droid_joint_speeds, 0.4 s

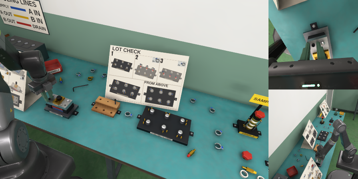R joints -39 37 113 0 31 -40, 380 173 79, 0 0 -100, 98 -19 0, 17. Torso joints 482. Base. Camera -40 -415 716, 70 23 -68, 36 -93 5

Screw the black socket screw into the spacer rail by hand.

[0.01, 0.00, 0.00, 0.01, 0.01, -2.01, 0.85, 0.000, 0.000, 0.000, 0.000]
